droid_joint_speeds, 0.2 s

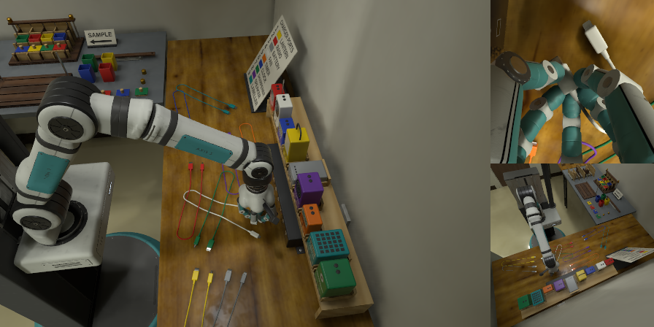R joints 2 26 97 -1 56 -146, 615 -20 46, 2 -2 -100, -82 57 -2, 14, tips 0 -25 146, 15 -5 149, 7 8 147, -6 7 147, -13 -4 149. Torso joints 470. Base. Camera 514 -504 906, 8 62 -78, 99 -12 1

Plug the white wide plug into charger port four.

[0.00, -0.01, 0.00, 0.00, 0.01, 0.00, 1.00, 0.000, 0.020, -0.008, -0.034, 0.015, -0.019, -0.022, -0.027, -0.016, 0.019, -0.026, -0.021, 0.034, 0.010, -0.019, 0.000, 0.000, 0.000, 0.00]
